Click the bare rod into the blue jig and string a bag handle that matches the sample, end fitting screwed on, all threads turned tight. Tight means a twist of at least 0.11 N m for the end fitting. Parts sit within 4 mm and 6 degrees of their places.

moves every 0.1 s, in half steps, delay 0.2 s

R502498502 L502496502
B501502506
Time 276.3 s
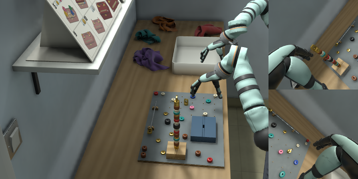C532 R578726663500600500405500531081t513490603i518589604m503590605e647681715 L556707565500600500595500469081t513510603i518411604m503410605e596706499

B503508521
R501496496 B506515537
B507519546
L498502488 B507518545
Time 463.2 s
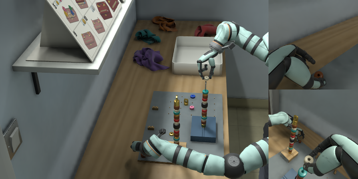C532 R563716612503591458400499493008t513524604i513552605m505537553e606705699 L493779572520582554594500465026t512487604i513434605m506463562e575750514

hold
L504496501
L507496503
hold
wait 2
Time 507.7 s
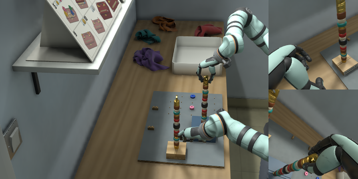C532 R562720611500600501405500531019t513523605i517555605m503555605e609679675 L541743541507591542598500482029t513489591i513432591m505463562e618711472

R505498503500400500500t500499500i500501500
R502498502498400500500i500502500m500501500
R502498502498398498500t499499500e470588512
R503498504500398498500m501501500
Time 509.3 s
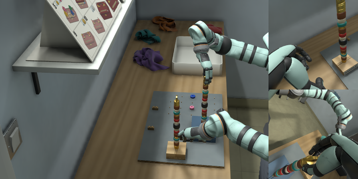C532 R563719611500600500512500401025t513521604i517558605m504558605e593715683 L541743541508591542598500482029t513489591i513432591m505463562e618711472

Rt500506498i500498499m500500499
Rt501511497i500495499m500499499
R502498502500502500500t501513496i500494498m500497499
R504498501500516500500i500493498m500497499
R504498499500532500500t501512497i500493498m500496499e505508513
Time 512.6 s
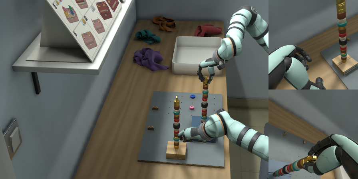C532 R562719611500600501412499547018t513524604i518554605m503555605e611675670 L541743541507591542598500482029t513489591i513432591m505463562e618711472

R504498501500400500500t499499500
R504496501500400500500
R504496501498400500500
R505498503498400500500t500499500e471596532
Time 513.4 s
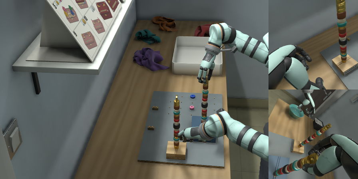C532 R563720611499600501448500415022t512522604i518556605m503557605e599710691 L540743541508591542598500482029t513489591i513432591m505463562e618711472

R504498501500420500500
R502498502500440500500i500501500
R502498502500466500500
hold
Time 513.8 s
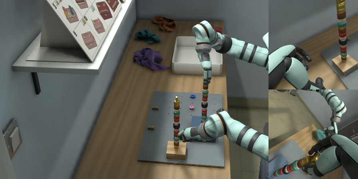C532 R563719611499600500506500400024t512521604i518558605m503558605e594716684 L540743541508591542598500482029t513489591i513432591m505463562e618711472

Rt500499500
R504496501
Rt500503500i500498500m500498500
Rt500505500i500496500m500496500
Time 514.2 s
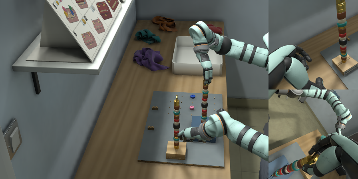C532 R563720611499600500511500401025t512521604i518558605m503558605e594716683 L541743541507591542598500482029t513489591i513432591m505463562e618711472

hold
Rt500501500i500501500m500501500
Rt501505499i500499500m500501500
Rt501510497i500496498m500499499
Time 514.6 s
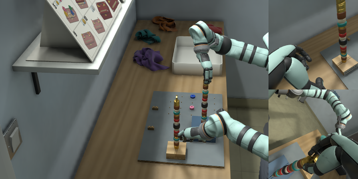C532 R563720611499600500511500401019t512523605i518555605m503555605e594716683 L540743541508591542598500482029t513489591i513432591m505463562e618711472

Rt501513496i499493498m500497499
hold
R502496500500502500500t501512497i499494499m500497500
R502496500500516500500
R502498500500532500500
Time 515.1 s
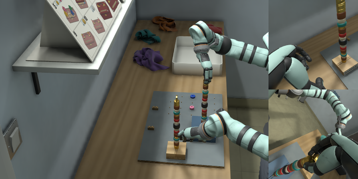C532 R563720612499600500511500401016t513525604i517553604m503555604e594716683 L540743541508591542598500482029t513489591i513432591m505463562e618711472

R502498500500552500500i500494498e510500522
R502498500500566500500t501512496
R502498500498572500500
R502498500498574500500
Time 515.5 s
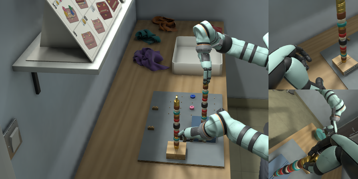C532 R563720611500600500481500402016t513525604i517553605m503554605e596714688 L541743541507591542598500482029t513489591i513432591m505463562e618711472

R502496500500574500500
R500496500500572500500
R500498500500572500500
R500498500500574500500
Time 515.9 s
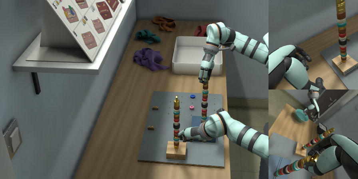C532 R563720611500600500431500427016t512526604i518553604m503554605e601704692 L541743541508591542598500482029t513489591i513432591m505463562e618711472

R500496500500574500500e511446471
R500496502498574500500
R500498502498574500500i500495499m501497499
R500498502500574502500
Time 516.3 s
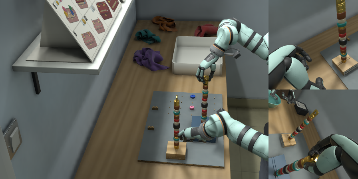C532 R563720611500600500403500474016t512525604i518553604m503554605e605691686 L541743541507591542598500482029t513489591i513432591m505463562e618711472

R500496502500574502500
R500496502500574500500
R500498502500574500500
R501496504500572500500
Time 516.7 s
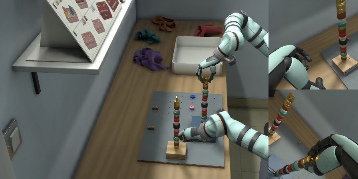C532 R562720611500600500405500530015t512526604i518553605m504554605e610677674 L541743541508591542598500482029t513489591i513432591m505463562e618711472

R501496504500560500500
R501496504500544502500
R503496504500524502500
hold
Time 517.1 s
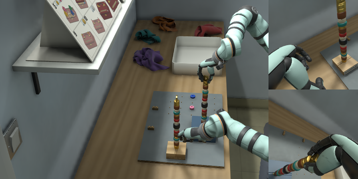C532 R562720611500600500430500571015t512525604i518553605m504554605e615669660 L541743541508591542598500482029t513489591i513432591m505463562e618711472

hold
R503498504500490500500t502509498i499497499
R502498502500476500500t501503500i500499500m500499500e483518526
R502498502500446498500t500499500i500501500m500501500
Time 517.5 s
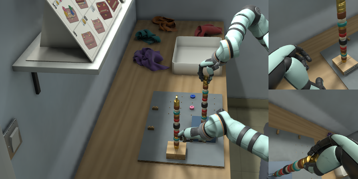C532 R562720611499600500435499576016t512525604i518552605m504554605e615669658 L540743541508591542598500482029t513489591i513432591m505463562e618711472

R502498502500416498500t499499500i500501500m500502500
R505498503500402500500t499498500i500502500m500502500
R504498501498400500500t499498500i500502500m500503500e460590591
R504496501498400500500i500502500m500502500
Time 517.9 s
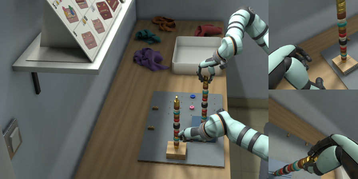C532 R562720611500600500411500546019t513524604i518554605m504555605e611675670 L541743541507591542598500482029t513489591i513432591m505463562e618711472

R504496501500400500500
R504498501500400500500i500501500
R505498503498400500500t500499500i500502500
R505498503498402500500
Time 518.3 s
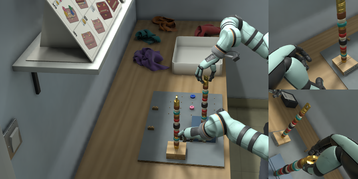C532 R563719611500600501407500464023t512522604i518556605m504558605e603698689 L540743541507591542598500482029t513489591i513432591m505463562e618711472

R503498504498400500500m500501500e471576495
R503498504500400500500
R502498502500404498500t501499500
R502496502500420498500
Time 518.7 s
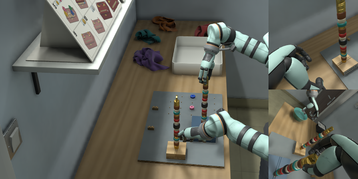C532 R563720611499600501448500415024t512521604i518558605m504558605e599710691 L541743541507591542598500482029t513489591i513432591m505463562e618711472

R502498502498440500500
R504498501500468500500
R504498501500490500500
hold
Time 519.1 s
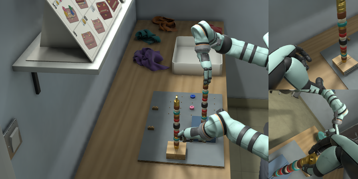C532 R563720611499600499509499400025t513520604i518558605m504559605e594716683 L540743541508591542598500482029t513489591i513432591m505463562e618711472

hold
Rt500503500i499499500m500497500
R502496502t500505500i499496500m500495500
hold
Rt500501500i500496500
